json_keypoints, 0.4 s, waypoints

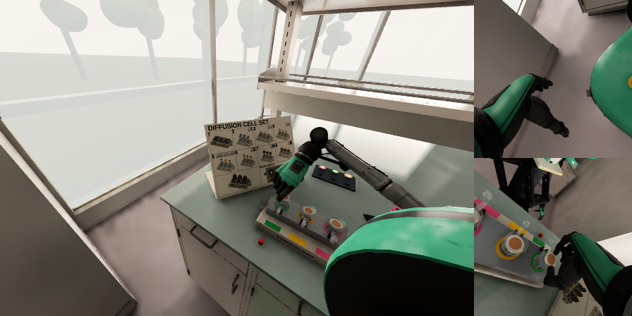R 351 -395 953, 17 11 -98, -28 96 6, 16, tips 17 25 107, 17 67 109, 6 44 64, -10 42 58, -22 41 53. L 131 312 419, -13 16 -98, -99 7 14, 96, tips 15 12 123, 21 -106 124, 4 -106 125, -13 -107 122, -28 -104 102. Base. Head -32 28. Camera 122 -48 1343, 70 -47 -54, -53 -85 5
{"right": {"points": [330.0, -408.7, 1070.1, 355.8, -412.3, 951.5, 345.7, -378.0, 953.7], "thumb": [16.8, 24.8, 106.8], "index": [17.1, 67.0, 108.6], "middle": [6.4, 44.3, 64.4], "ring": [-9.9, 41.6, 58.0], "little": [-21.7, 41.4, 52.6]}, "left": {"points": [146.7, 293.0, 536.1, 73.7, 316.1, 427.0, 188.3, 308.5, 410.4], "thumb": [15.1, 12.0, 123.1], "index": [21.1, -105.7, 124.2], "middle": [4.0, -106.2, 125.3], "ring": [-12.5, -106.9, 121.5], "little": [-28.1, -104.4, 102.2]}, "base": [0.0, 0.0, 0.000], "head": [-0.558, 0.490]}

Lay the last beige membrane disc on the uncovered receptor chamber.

{"right": {"points": [330.0, -408.7, 1070.2, 356.1, -413.5, 951.6, 345.2, -376.7, 953.9], "thumb": [16.8, 22.7, 106.8], "index": [17.3, 69.2, 108.4], "middle": [6.4, 44.3, 64.3], "ring": [-10.2, 40.9, 58.7], "little": [-20.6, 40.9, 53.2]}, "left": {"points": [146.6, 292.9, 536.5, 73.6, 316.0, 427.4, 188.2, 308.4, 410.8]}, "base": [0.1, 0.0, 0.001], "head": [-0.555, 0.490]}
